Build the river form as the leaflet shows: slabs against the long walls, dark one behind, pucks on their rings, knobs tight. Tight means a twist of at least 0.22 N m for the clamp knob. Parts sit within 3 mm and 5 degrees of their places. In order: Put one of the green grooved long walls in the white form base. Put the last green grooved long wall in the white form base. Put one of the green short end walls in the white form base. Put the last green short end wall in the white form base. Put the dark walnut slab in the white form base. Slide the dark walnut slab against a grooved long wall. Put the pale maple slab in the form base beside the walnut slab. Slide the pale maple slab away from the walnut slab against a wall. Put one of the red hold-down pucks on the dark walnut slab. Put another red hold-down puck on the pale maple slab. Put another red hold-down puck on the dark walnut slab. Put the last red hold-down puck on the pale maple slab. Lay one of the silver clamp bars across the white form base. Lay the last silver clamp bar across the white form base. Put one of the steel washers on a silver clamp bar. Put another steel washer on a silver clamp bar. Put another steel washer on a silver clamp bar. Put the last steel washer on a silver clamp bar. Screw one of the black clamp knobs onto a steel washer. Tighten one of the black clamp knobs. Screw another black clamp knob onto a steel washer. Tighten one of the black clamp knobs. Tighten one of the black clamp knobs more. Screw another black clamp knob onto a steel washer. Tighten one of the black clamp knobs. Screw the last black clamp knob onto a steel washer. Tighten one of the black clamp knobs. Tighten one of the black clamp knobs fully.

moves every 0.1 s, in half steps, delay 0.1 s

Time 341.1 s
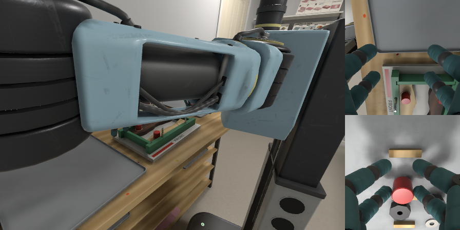C523 R534586497500600500424500565023t519480631i519519631m481521632r481479632e607511485 L458554348500600500421500562055t519536631i519464631m481464631r481536631e475506274

R501444498
R501462498r500502499
hold
Rm500498500
hold
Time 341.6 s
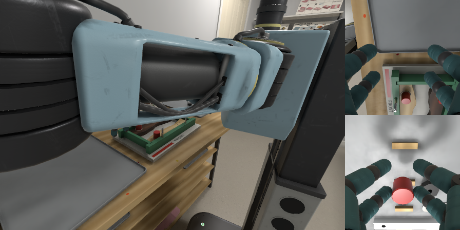C523 R534578497500600500424500565023t519480631i519519631m481521631r481479631e608510484 L458554348500600500421500562055t519536631i519464631m481464631r481536631e475506274

Rm500497499r500503499
Rm500497499
R495494491500494500500
R487486476500486500500
R470474452500470500500
